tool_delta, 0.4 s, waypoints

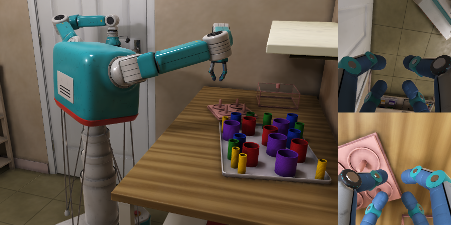R 230 334 1455, -1 100 0, 82 1 58, 27, tips 0 -20 123, 19 0 123, 0 21 124, -20 0 123. L -318 313 1834, -1 100 0, 59 0 -81, 31, tips 0 23 123, 22 0 123, 0 -22 123, -22 0 123. Base. Camera 474, 0 33 94, 100 -1 0

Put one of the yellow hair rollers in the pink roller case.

R474479506501499516505t500497501i504500501m500502500r497500500 L499500500500501500501t500500500i500500500m500500500r500500500 B501500500
